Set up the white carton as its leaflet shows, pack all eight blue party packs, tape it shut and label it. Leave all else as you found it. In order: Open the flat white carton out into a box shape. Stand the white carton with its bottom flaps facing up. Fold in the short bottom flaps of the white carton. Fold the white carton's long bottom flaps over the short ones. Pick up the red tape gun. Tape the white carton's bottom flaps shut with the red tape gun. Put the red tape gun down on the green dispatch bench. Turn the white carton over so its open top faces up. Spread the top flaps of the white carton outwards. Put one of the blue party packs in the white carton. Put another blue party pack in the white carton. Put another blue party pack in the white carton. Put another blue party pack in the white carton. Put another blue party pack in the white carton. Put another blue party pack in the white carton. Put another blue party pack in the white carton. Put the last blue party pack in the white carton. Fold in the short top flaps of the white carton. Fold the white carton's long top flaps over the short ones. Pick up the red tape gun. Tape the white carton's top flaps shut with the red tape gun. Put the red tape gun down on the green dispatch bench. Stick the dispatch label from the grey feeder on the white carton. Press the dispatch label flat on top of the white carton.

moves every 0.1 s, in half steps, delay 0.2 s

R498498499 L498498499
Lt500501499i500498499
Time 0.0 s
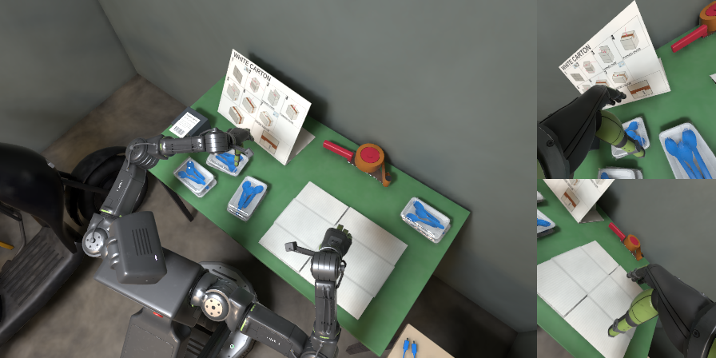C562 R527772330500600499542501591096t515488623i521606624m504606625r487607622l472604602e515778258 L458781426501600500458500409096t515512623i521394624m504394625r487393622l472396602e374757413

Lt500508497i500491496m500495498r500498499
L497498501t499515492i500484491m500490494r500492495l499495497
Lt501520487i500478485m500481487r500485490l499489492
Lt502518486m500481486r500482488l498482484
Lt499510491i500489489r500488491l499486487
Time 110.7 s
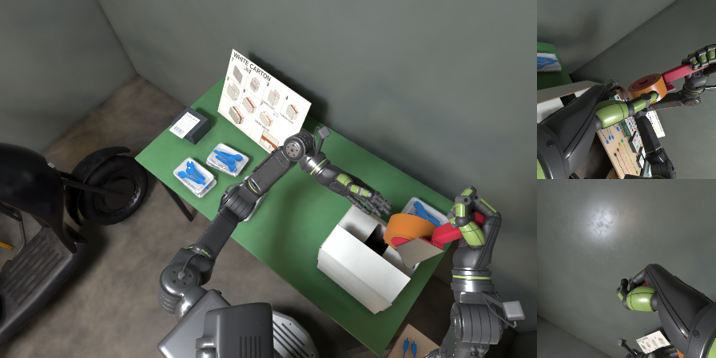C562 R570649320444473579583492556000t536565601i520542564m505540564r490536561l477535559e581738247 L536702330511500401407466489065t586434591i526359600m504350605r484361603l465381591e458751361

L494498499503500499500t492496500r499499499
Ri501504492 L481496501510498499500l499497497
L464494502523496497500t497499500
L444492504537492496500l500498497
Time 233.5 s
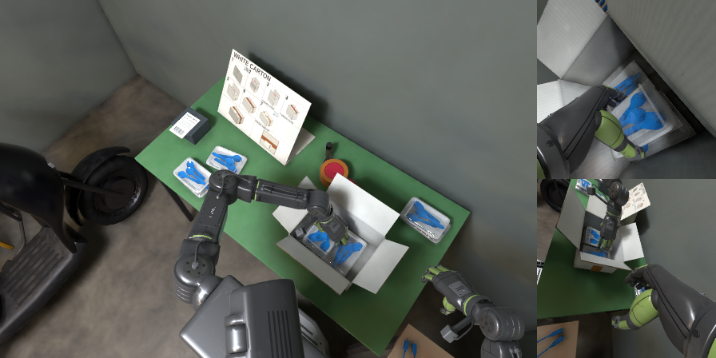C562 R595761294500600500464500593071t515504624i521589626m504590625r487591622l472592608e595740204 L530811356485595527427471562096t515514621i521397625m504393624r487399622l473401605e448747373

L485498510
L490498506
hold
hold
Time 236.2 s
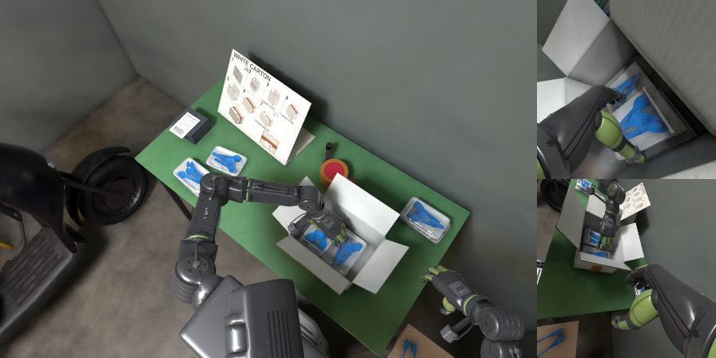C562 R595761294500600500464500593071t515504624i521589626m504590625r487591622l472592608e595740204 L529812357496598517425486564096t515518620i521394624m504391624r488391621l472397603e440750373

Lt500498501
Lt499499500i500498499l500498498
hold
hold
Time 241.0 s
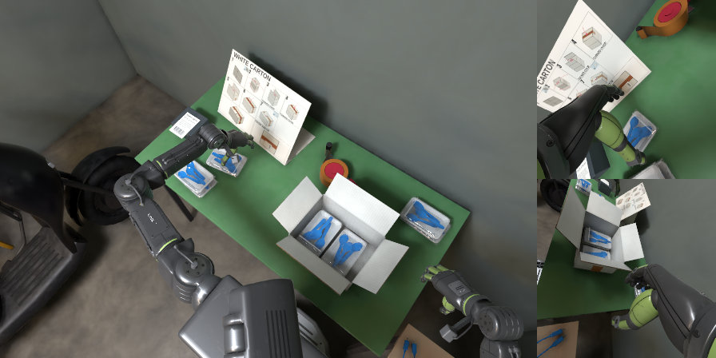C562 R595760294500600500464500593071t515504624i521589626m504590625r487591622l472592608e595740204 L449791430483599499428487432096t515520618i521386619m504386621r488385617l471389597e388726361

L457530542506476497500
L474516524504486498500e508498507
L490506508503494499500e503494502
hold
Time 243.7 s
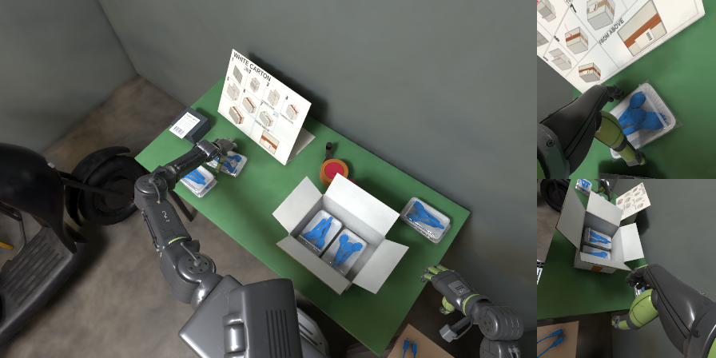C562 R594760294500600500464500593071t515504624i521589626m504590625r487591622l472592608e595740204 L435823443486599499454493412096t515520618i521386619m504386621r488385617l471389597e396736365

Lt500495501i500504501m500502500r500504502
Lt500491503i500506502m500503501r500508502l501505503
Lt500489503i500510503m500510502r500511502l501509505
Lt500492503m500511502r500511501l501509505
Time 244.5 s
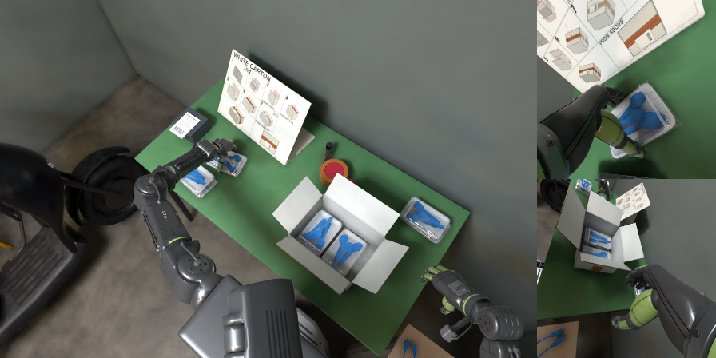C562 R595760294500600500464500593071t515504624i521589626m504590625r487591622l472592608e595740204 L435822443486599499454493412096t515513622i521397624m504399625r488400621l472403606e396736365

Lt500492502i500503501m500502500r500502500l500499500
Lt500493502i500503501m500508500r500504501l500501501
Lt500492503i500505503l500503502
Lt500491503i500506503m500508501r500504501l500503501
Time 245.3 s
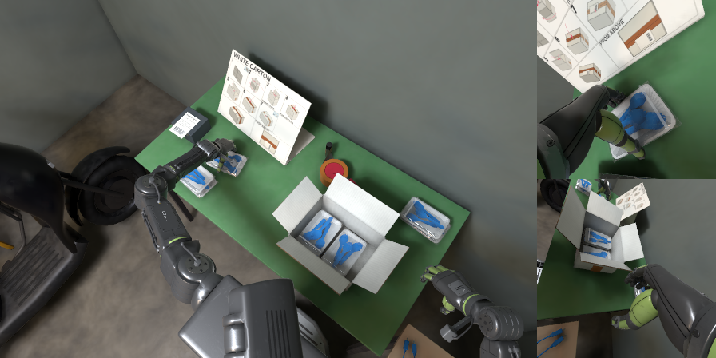C562 R595761294500600500464500593071t515504624i521589626m504590625r487591622l472592608e595740204 L435822443486599499454493412096t515513623i521395625m504400626r487400622l473406607e396736365

hold
L499496497
L498480499
L500462500
L500440500
L501424498r500502500
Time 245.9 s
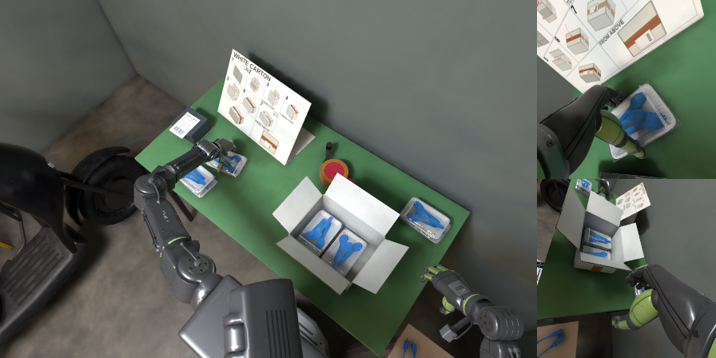C562 R595761294500600500464500593071t515504624i521589626m504590625r487591622l472592608e595740204 L435821443486599499454492412096t515513623i521396625m504400625r487400621l473407608e396736365

L499418497
L499424497
L501438498
L501458498
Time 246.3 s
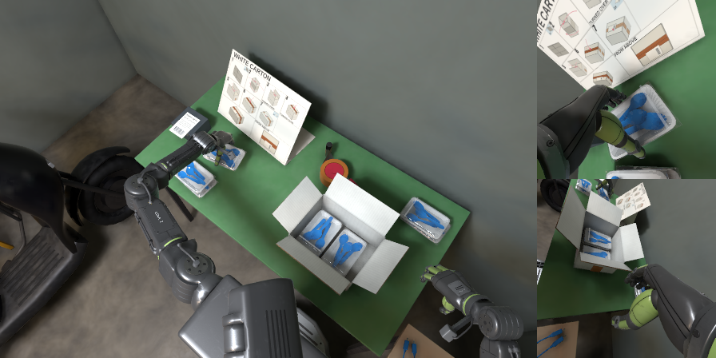C562 R594760294500600500464500593071t515504624i521589626m504590625r487591622l472592608e595740204 L435807443486599499454493412096t515513623i521396625m503400625r487400621l473407608e391730363

L501478498
hold
L499496497i499504501m501504500r501503501
hold
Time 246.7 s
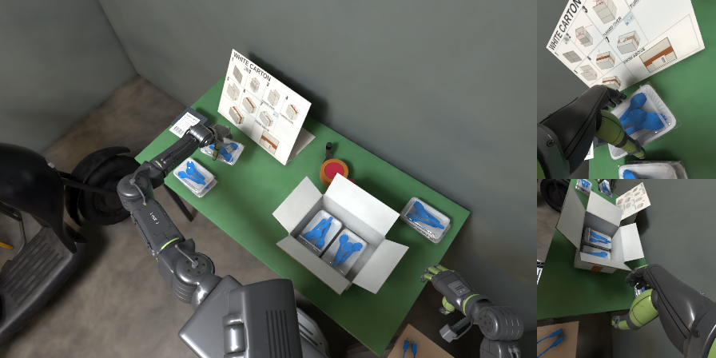C562 R595761294500600500464500593071t515504624i521589626m504590625r487591622l472592608e595740204 L435798443486599499454493412096t515513623i521396625m503400625r487400621l473407608e389728362

hold
Li500503501r500501500
L508490491500502500500
L523480476500510500500
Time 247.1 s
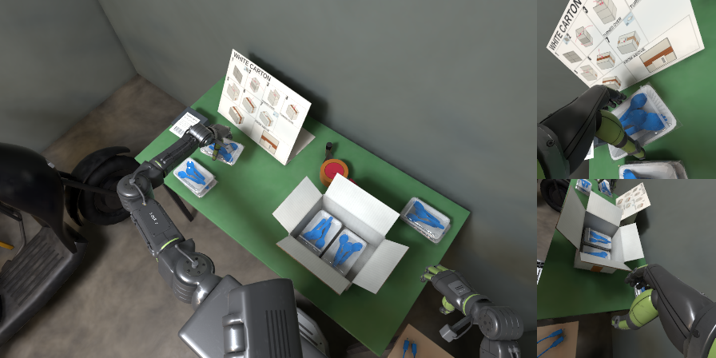C562 R594760294500600500464500593071t515504624i521589626m504590625r487591622l472592608e595740204 L435797443486599499454493412096t515514623i521396625m504401625r488401622l473407608e389728362

L542466460500520500500
L561452443500530500500
L573442431500536500500
L578438425500538500500
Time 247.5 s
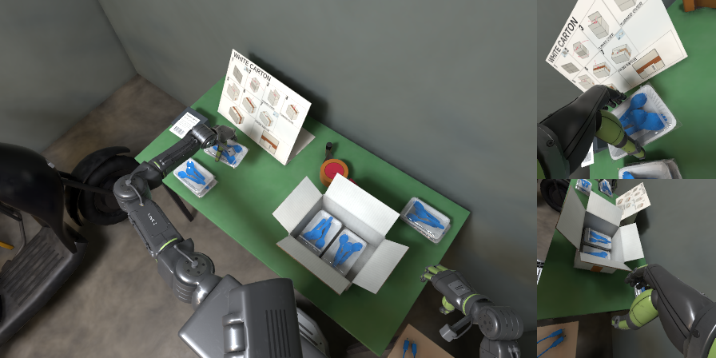C562 R594760294500600500464500593071t515504624i521589626m504590625r487591622l472592608e595740204 L441793438486599501445493417096t515513623i521396625m504400625r488401622l473406607e387727360

L581438425498538499500
L581438425498540499500
L581438425498540499500
L581436425497540501500e521496519
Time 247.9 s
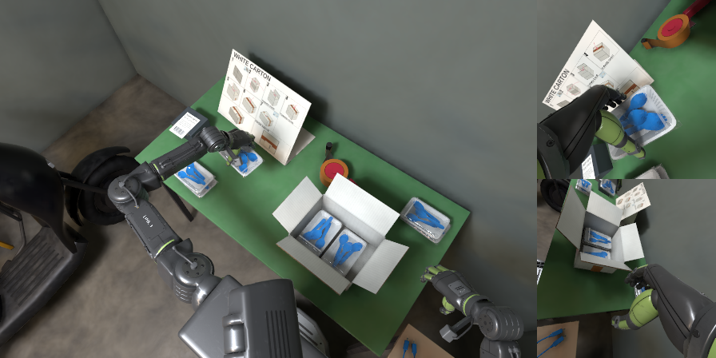C562 R595761294500600500464500593071t515504624i521589626m504590625r487591622l472592608e595740204 L460778420487599506421493439096t515513623i521396625m504400625r488401622l473406607e386724359

L582436423497540501500e530494524
L582438423498540499500e535494527
L583448421498540499500
L585456418499540502500
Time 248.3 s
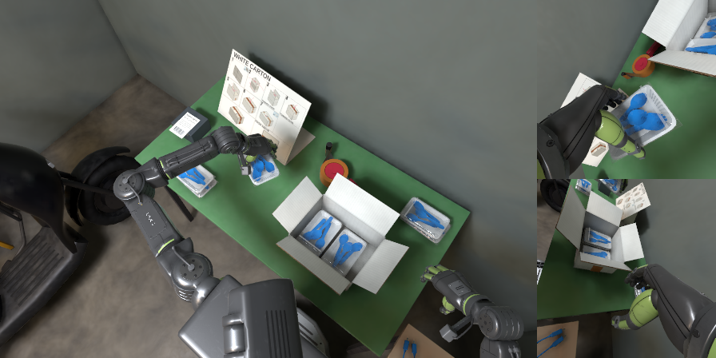C562 R595760294500600500464500593071t515504624i521589626m504590625r487591622l472592608e595740204 L476767406488599508408492461096t515513623i521396625m504400625r488401622l473406607e390723362

L589468415499540502500
L591480416498542499500
L590494414498542499500
L590504414498540499500e580506530
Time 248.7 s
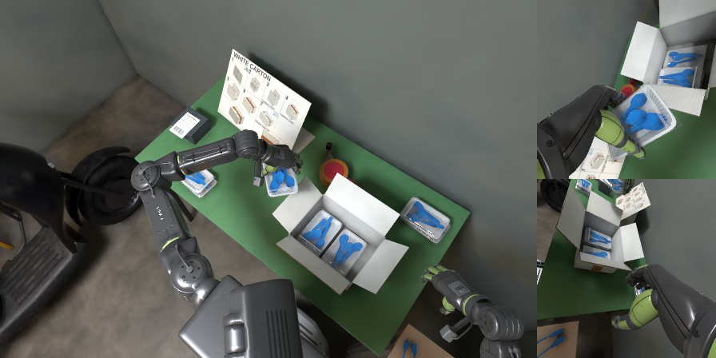C562 R595761294500600500464500593071t515504624i521589626m504590625r487591622l472592608e595740204 L495759389490599511401491491096t515513623i521396625m504400625r488401622l473406607e401723370

L589514415498540499500e589506526
L589518415500540500500
L589518415500540500500
L589518415498540499500
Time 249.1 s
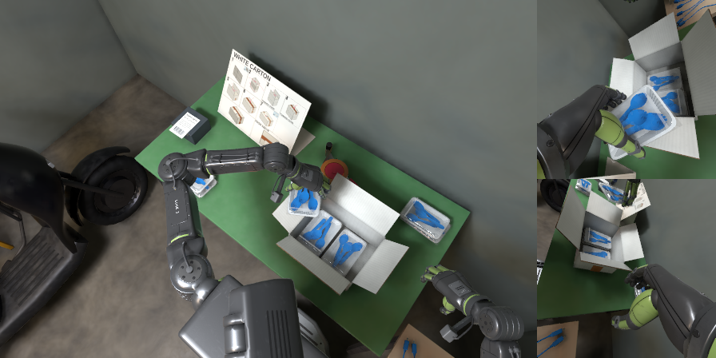C562 R595761294500600500464500593071t515504624i521589626m504590625r487591622l472592608e595740204 L514760371494599513403491521096t515513623i521396625m504400625r488401622l473406607e418725376

L589520415498538499500
L586520416500538500500e611508493
L578528423500536500500
L564540438499530497500
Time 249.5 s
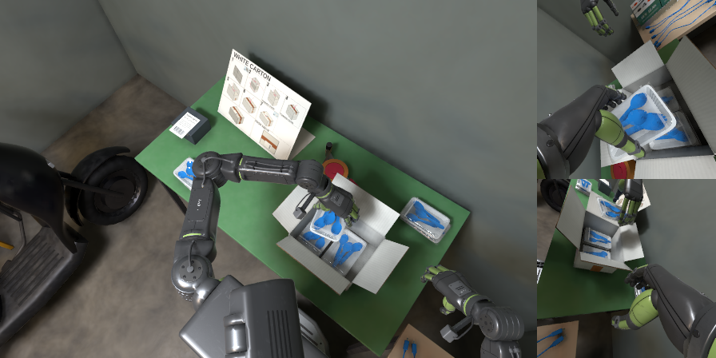C562 R595761294500600500464500593071t515504624i521589626m504590625r487591622l472592608e595740204 L537766351497599514415490552096t515513623i521396625m504400625r488401622l473405607e448729378

L540548459499520497500
L515546483
L499552497500502500500
L495564501
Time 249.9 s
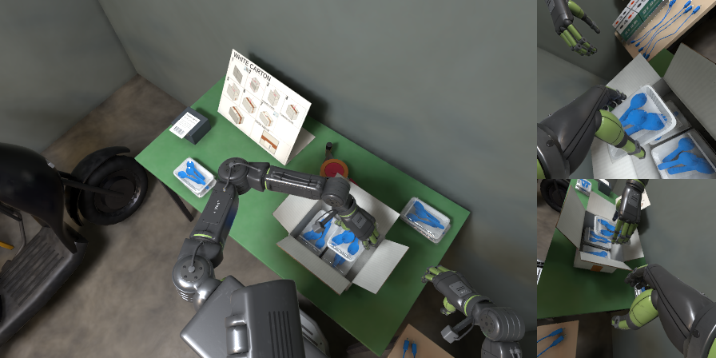C562 R595761294500600500464500593071t515504624i521589626m504590625r487591622l472592608e595740204 L547774341500599514424491564096t515513623i521396625m504400625r488401622l473405607e459733375

L496576500
L497580501
L498578499e496534491
L497576498
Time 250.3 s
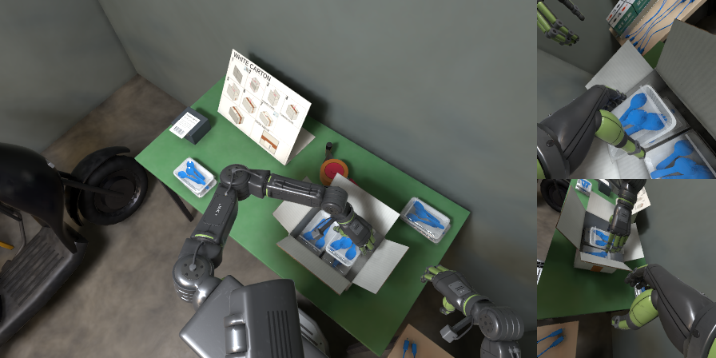C562 R595761294500600500464500593071t515504624i521589626m504590625r487591622l472592608e595740204 L547789341500599514424491565096t515513623i521396625m504400625r488401622l473405607e458740374

L496566500
L496550500
L497534501
L498528499
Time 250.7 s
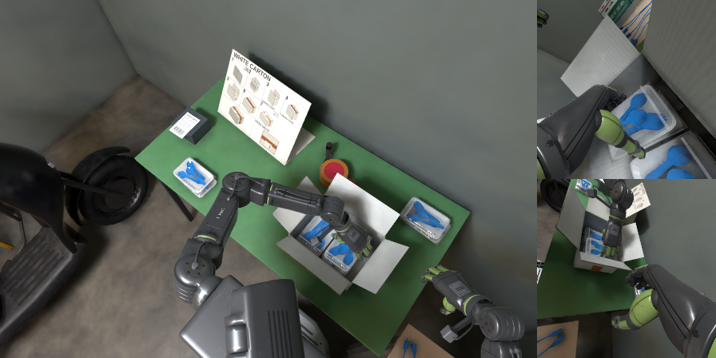C562 R595761294500600500464500593071t515504624i521589626m504590625r487591622l472592608e595740204 L547804341500599514424491565096t515513623i521396625m504400625r488401622l473405607e458748371

L498528499501500498500
L498526499
L496520500t501494502i500501500m500502500l500499500
Lt499500500i500499500m500501500r500500501l500500501
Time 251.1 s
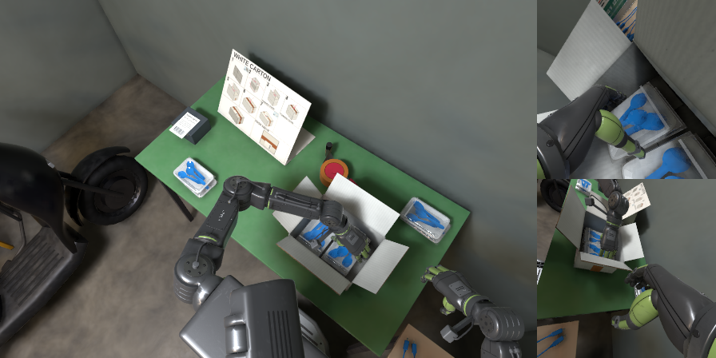C562 R595761294500600500464500593071t515504624i521589626m504590625r487591622l472592608e595740204 L547811341500599514424491565096t515513623i521396625m504400625r488401622l473405607e458751370

L497500501t500502499i500498499m500498500r500498500l500498499
Lt500503498i500495498m500495500r500495500l500497498
hold
Li500495498
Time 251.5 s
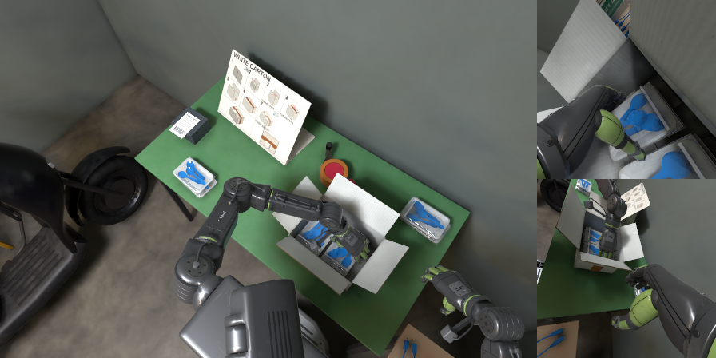C562 R595761294500600500464500593071t515504624i521589626m504590625r487591622l472592608e595740204 L547813341500599514424491565096t515516621i521396625m504400625r488400622l473405607e458753369

Lt503501499i500497498
Lt502501500
hold
Lm500498500r500498500l499495498
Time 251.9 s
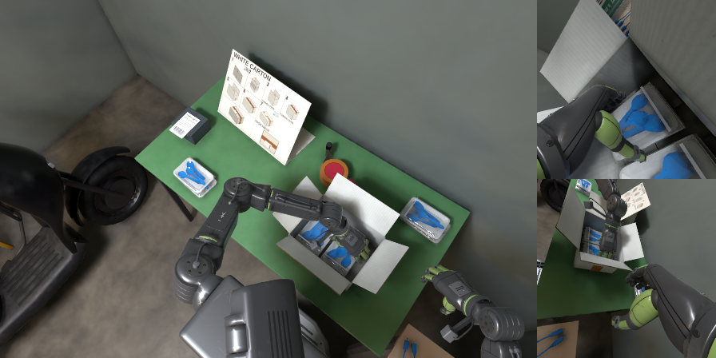C562 R595761294500600500464500593071t515504624i521589626m504590625r487591622l472592608e595740204 L547813341500599514424491565096t517518620i521394624m504396625r487396622l473405607e458753369

Lt500497501m500495498r500494498l500492496
hold
Lt499497501m500497499
Lt498498501r500499500l499496498
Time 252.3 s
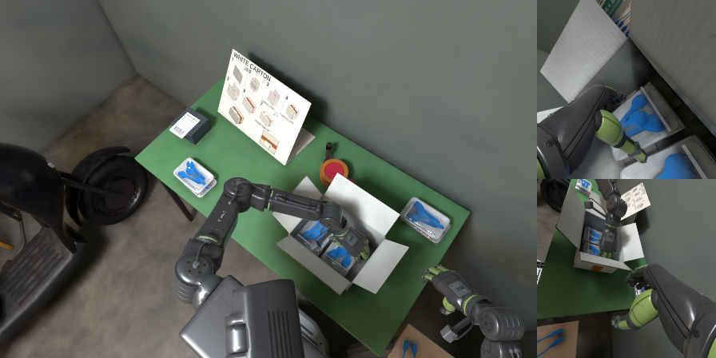C562 R595761294500600500464500593071t515504624i521589626m504590625r487591622l472592608e595740204 L547813341500599514424491565096t517517621i521396625m504392624r487391620l473398603e458753369

Ll499496498
hold
hold
hold
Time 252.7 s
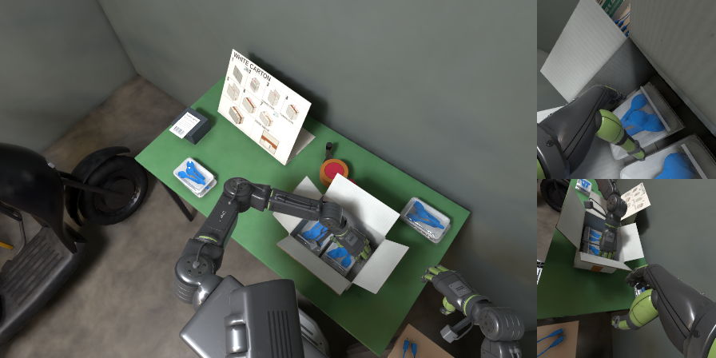C562 R595761294500600500464500593071t515504624i521589626m504590625r487591622l472592608e595740204 L547813341500599514424491565096t515515622i521396625m504391624r487390620l472394601e458753369

hold
L495498501
hold
hold
hold
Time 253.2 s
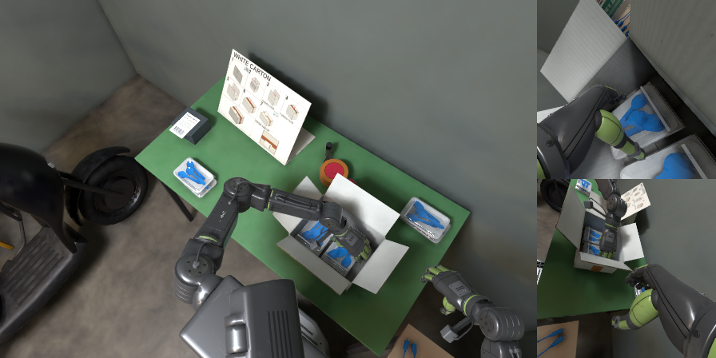C562 R595761294500600500464500593071t515504624i521589626m504590625r487591622l472592608e595740204 L547813341500599514424491565096t515515622i521396625m504391624r487390620l472393601e458753369

R514508508498512499500t500489500i500512500m500512500r500510500l500508496 L496480500
R535520516498524499500t500479496i500524494m500524496r500523496l500517490 L495458501
R555532525498534496500t500480495r500522495 L496442502
R571542532496544495500t500486495l499513492 L496436502e502466513
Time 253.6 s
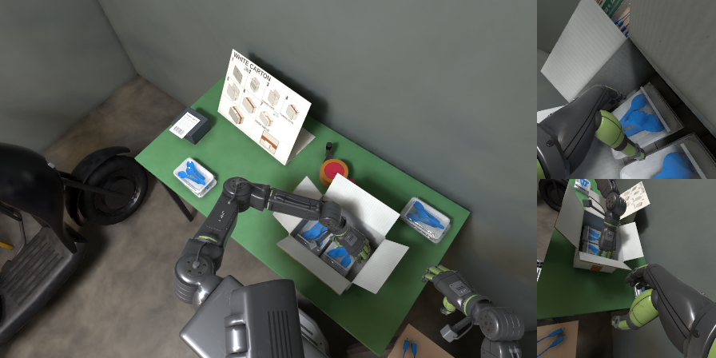C562 R596761295500600500467500595076t515502624i521592626m504592625r487593622l472593608e595741205 L546812341500599514424491565096t515515622i521396625m504391624r487390620l472393601e457752370

R583550539497552494500l499507496 L497422501e504458514
R589552543495556493500 L497408501e506454513
R591554542495558493500t500499499l499504497 L498402499e507456511
R591552542497558494500l500503498 L498408499e508458510
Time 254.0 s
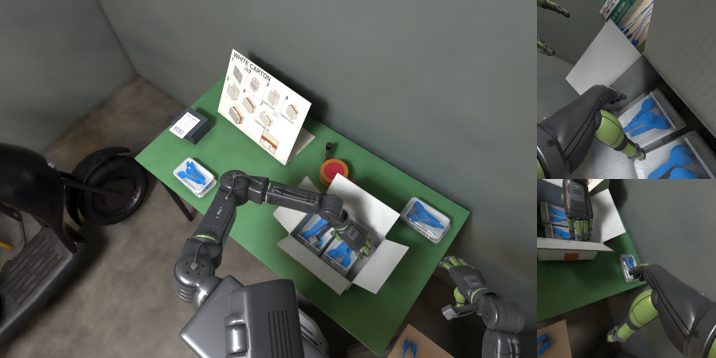C562 R611771301502600497498503600096t515481619i521613620m504614621r487615617l473607600e596744210 L546798342500599514424491565096t515515622i521396625m504391624r487390620l472393601e457745372

R591552542497556494500 L498428499e508464507
R591552542496556491500 L495448501
R587548542496554491500 L479468513497494501500
R577542535495548493500 L456480528496488500500
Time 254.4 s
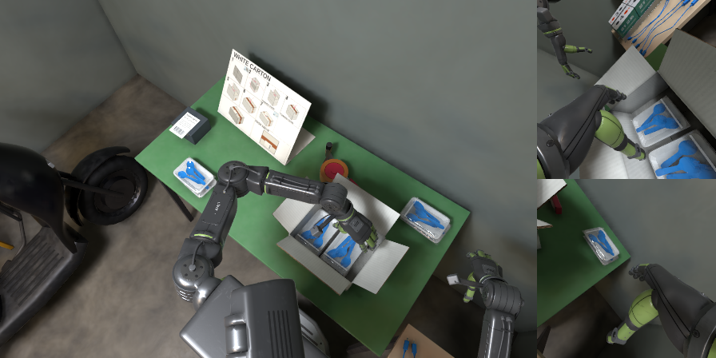C562 R631783310502600491540507591096t515480619i521613620m504614621r487615617l472612597e596750222 L546780342501599514424491565096t515515622i521396625m504391624r487390620l472393601e458736375

R557530526497536494500 L433480544496484500500
R537520519499524495500 L414476556494480499500
R518506508500514496500 L404474565494476499500
R503500502 L399472566494474499500
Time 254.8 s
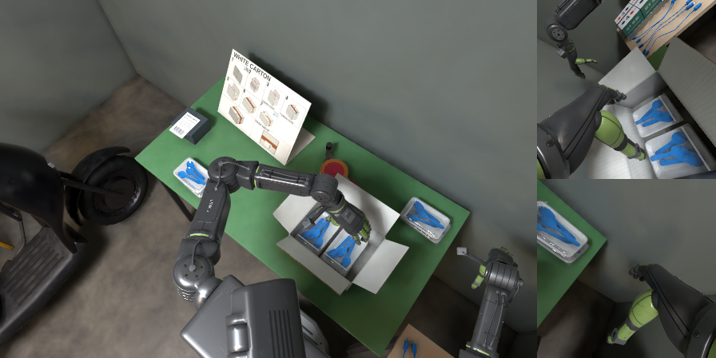C562 R648793317502599486569508572096t515480619i521613620m504614621r487615617l472612597e595752238 L538774348500599512420492559096t515515622i521396625m504391624r487390620l472393601e448734377

L398472568494474499500e383476490
L400472569494474499500
L399472570494474499500
L400472569494474499500
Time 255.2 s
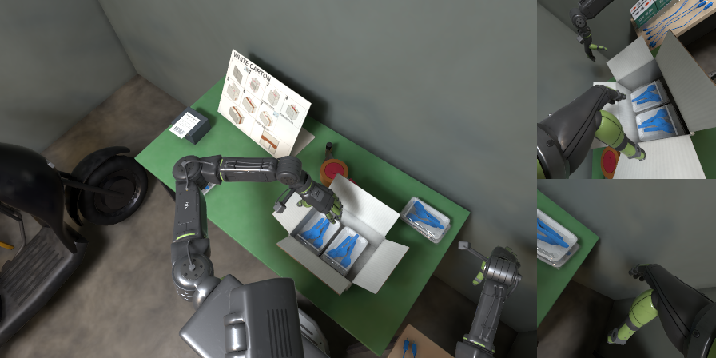C562 R650794318503599486573507568096t515480619i521613620m504614621r487615617l472612597e595752241 L517769361499600507410496543096t515515622i521395625m504391624r487390620l472393601e423731377

L405474563494476499500
L416476557494478499500
L434480545496482500500
L454486531497488501500
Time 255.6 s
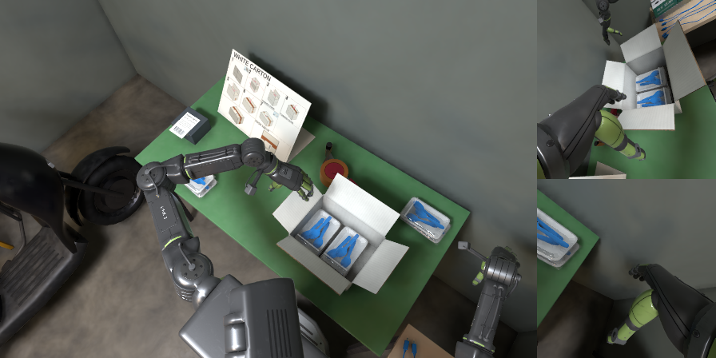C562 R650794318503599486573507568096t515480619i521613620m504614621r487615617l472612597e595752241 L496763376500600503403499526096t515515622i521395625m504391624r487390620l472393601e401727369

L478492515499494502500
hold
hold
L499498497
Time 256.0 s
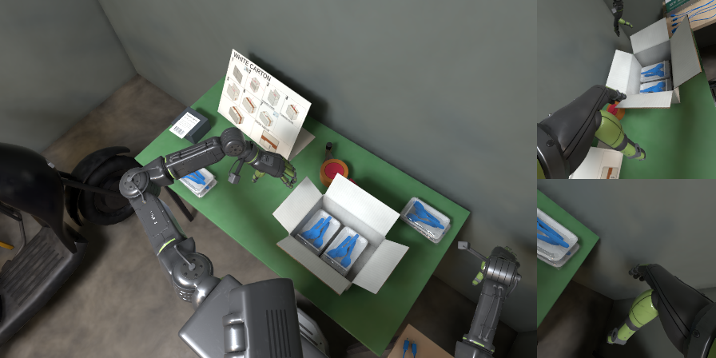C562 R650794318503599486573507568096t515480619i521613620m504614621r487615617l472612597e595752241 L486760383500600500401500516096t515515622i521395625m504391624r487390620l472393601e393724365

hold
hold
L499498497
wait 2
B502504503
L499498497 B507515512
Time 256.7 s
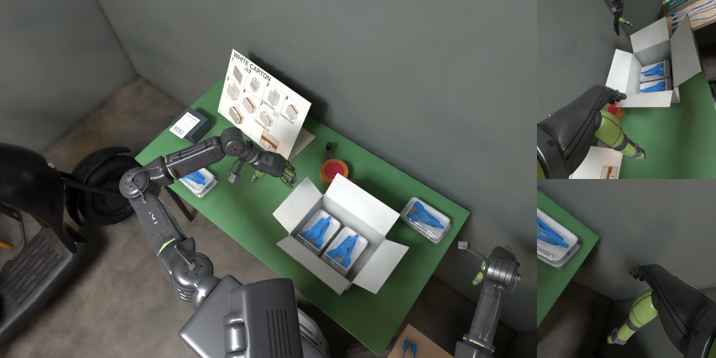C562 R650794319503599486573507568096t515480619i521613620m504614621r487615617l472612597e595752241 L486760383500600500401500516096t515515622i521395624m504391624r487390620l472393601e393724365

L497500501 B512529524
B517541534
B519547539
B519546537
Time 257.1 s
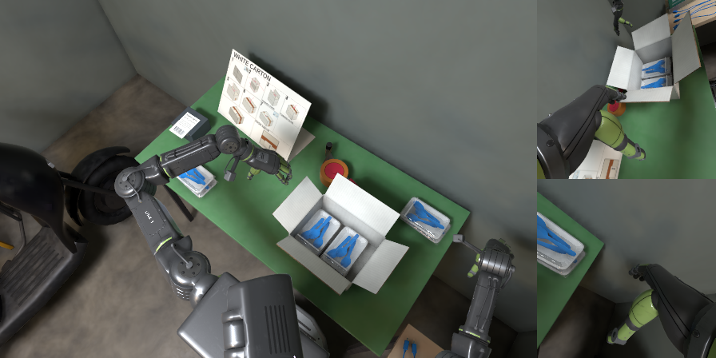C562 R646795329503599487571507570096t515480619i521613620m504614621r487615617l472612597e592752252 L480760388499600501401499513096t515515622i521395624m504391624r487390620l472393601e386725368

B515538530
B509524519
hold
hold
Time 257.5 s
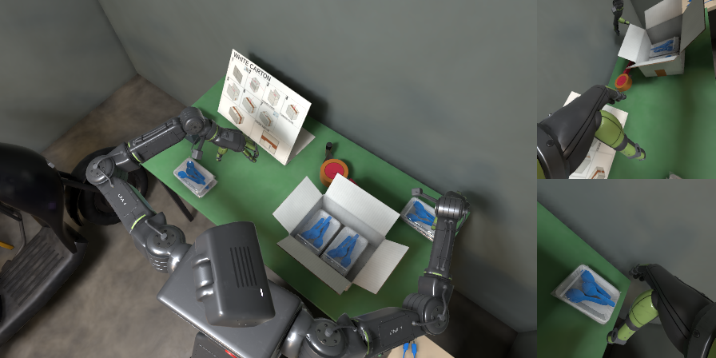C562 R625794368506599486563507578096t515480619i521613620m504614621r487615617l472612597e582752282 L453762409500600499400500502096t515515622i521395624m504391624r487390620l472393601e365724375

hold
hold
hold
hold
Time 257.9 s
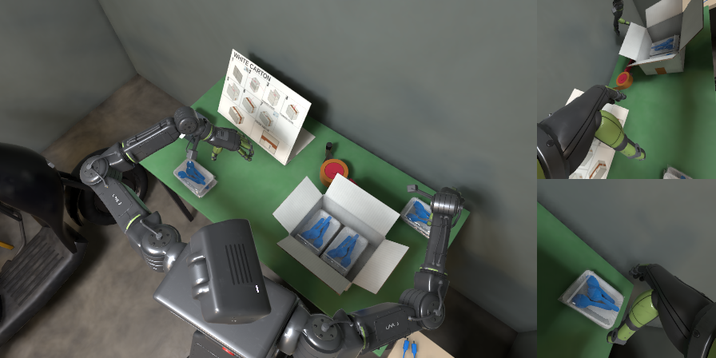C562 R624794368505599487562507578096t515480619i521613620m504614621r487615617l472612597e581752284 L452760407500600501400500501096t515515622i521395624m504391624r487390620l472393601e362724376

hold
hold
hold
hold
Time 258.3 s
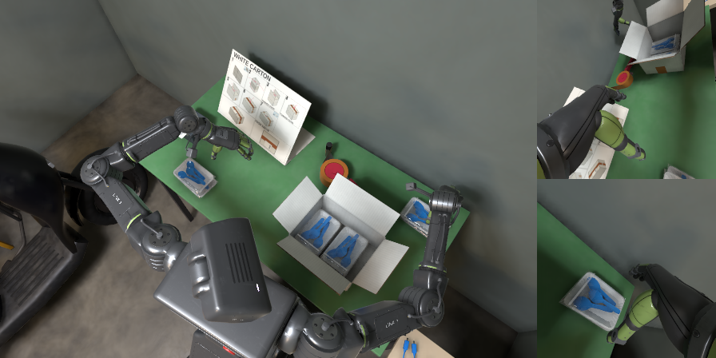C562 R623794370506599487562507578096t515480619i521613620m504614621r487615617l472612597e580752285 L451761409500600500400500501096t515515622i521395624m504391624r487390620l472393601e362725376

R496522500500502500500
R489548503500504500500
R487568502500504500500
R490570501502504501500
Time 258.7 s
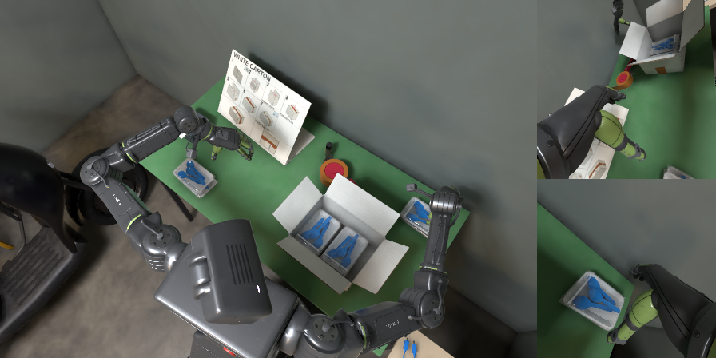C562 R623796370505599487562507578096t515480619i521613620m504614621r487615617l472612597e580753285 L451760408500600500400500501096t515515622i521395624m504391624r487390620l472393601e362724376

R494564499
R497552498
R499536497
R499524497
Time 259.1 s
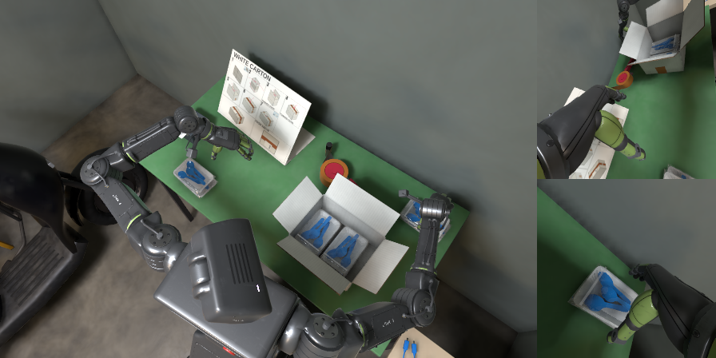C562 R621811370504599487564507576096t515480619i521613620m504614621r487615617l472612597e577759286 L451761408500600500400500501096t515515622i521395624m504391624r487390620l472393601e362724376

R498510499
R499502497
hold
Rt500504503i500495503m500495503r500495503l500494504
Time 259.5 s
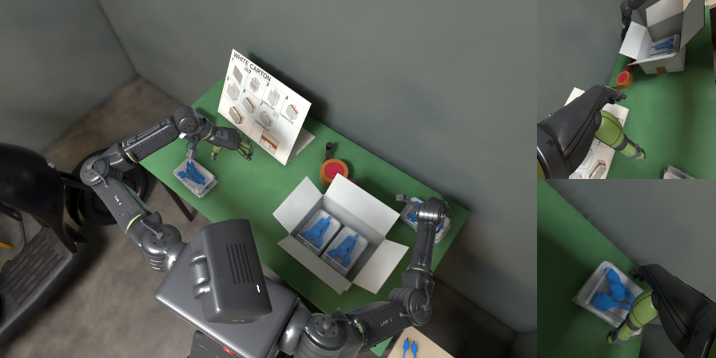C562 R621817370505599487564507576096t515480619i521613620m504614621r487615617l472612597e575761287 L451761408500600500400500501096t515515622i521395624m504391624r487390620l472393601e362724376

hold
Rt500505503i500495503m500495503r500495503
Rt500504501i500498501m500499500r500497502
Rt500509503i500496502m500497501r500493502l500495503
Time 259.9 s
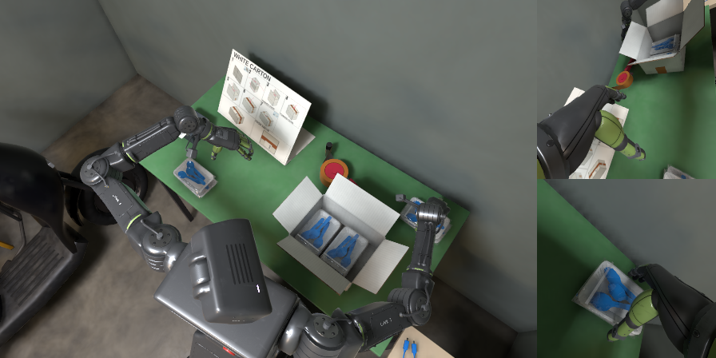C562 R621817370505599487564507576096t515483621i521609622m504610624r487611619l472607600e575761286 L451761408500600500400500501096t515515622i521395624m504391624r487390620l472393601e362724376

Rt500511503i500490503m500489501r500490501l500493504
Ri500488502m500488501r500488501l500493504
Rt500496499i500501500m500488501
Rt500501500i500504499m500501500r500499500l500500501
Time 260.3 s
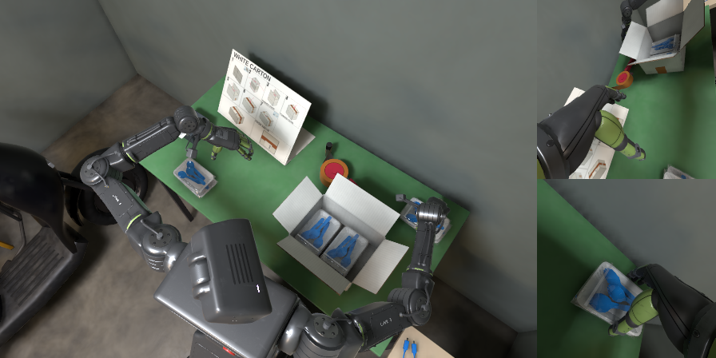C562 R621817370505599487564507576096t515489623i521605624m504603625r487603621l472601604e575761286 L451761408500600500400500501096t515515622i521394624m504391624r487390620l472393601e362724376

Rt500508502i500502500
Rt499512503i500496501m500503500r500502500
Rt499513503i500493502m500494500l500498501
Rt499515504l500497501
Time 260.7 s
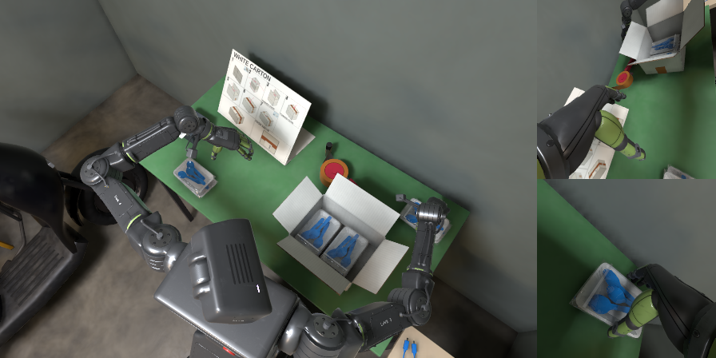C562 R621817370505599487564507576096t515487622i521605624m504602625r487601621l472599605e575761286 L451761408500600500400500501096t515515622i521394624m504391624r487390620l472393601e362724376

Rt500514504r500498500
Rt501514504i500496501
hold
Rm500497500r500498500
